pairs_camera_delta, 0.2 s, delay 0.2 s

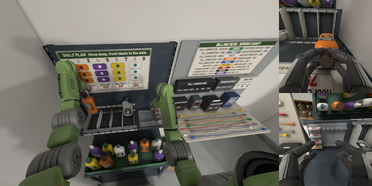R 136 130 733, -3 58 81, -99 6 -8, 53, tips 18 -35 146, 18 34 146, -18 35 146, -18 -34 146. L -420 19 723, -1 64 77, -99 7 -8, 5, tips 19 11 145, 18 -10 146, -18 -12 145, -18 15 145. Base. Camera 1700, 0 -76 -65

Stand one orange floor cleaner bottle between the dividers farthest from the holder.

R: position x=+0 y=+0 z=+0 rotation rx=+0.0 ry=+0.0 rz=+0.1 grip=+1 thumb thumb_x=+0 thumb_y=+0 thumb_z=+0 index index_x=+0 index_y=+0 index_z=+0 middle middle_x=+0 middle_y=+0 middle_z=+0 ring ring_x=+0 ring_y=+0 ring_z=+0 | L: position x=+1 y=+21 z=+22 rotation rx=-1.1 ry=+0.7 rz=-0.8 grip=-5 thumb thumb_x=-1 thumb_y=-16 thumb_z=-8 index index_x=+2 index_y=+31 index_z=-21 middle middle_x=+2 middle_y=+28 middle_z=-16 ring ring_x=+2 ring_y=-31 ring_z=-17 | base forward=+0 left=+0 turn_left=+0.0
